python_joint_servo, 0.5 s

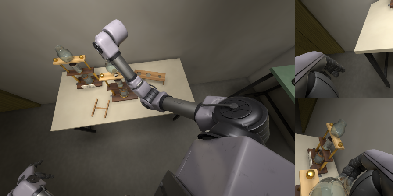R joints 44 0 96 0 -103 0, 629 -273 461, 0 0 -100, 100 0 0, 46, tips 15 16 124, 23 78 125, 5 77 126, -13 71 122, -33 71 109. L joints 21 20 77 22 -62 -5, 593 425 195, 0 0 -100, -100 0 0, 96, tips 15 12 123, 26 -105 124, 5 -106 125, -16 -106 122, -40 -102 103. Torso joints 563. Base. Camera 195 -47 932, 23 -32 -92, -81 -59 0
right.servo_j([0.770, 0.007, 1.671, 0.002, -1.792, 0.001])
right.gripper.move(0.046)
right.move_thumb(0.015, 0.016, 0.124)
right.move_index(0.023, 0.078, 0.125)
right.move_middle(0.005, 0.077, 0.126)
right.move_ring(-0.013, 0.071, 0.122)
right.move_little(-0.033, 0.071, 0.109)
left.servo_j([0.370, 0.354, 1.339, 0.388, -1.078, -0.091])
left.gripper.move(0.096)
left.move_thumb(0.015, 0.012, 0.123)
left.move_index(0.026, -0.105, 0.124)
left.move_middle(0.005, -0.106, 0.125)
left.move_ring(-0.016, -0.106, 0.122)
left.move_little(-0.040, -0.102, 0.103)
torso.move(0.563)
base.move(0.000, 0.000, 0.000)

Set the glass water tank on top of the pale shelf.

right.servo_j([0.758, -0.007, 1.665, -0.011, -1.777, -0.003])
right.gripper.move(0.031)
right.move_thumb(0.017, 0.034, 0.121)
right.move_index(0.022, 0.067, 0.124)
right.move_middle(0.005, 0.071, 0.124)
left.servo_j([0.370, 0.354, 1.338, 0.389, -1.078, -0.091])
base.move(0.000, 0.000, 0.001)
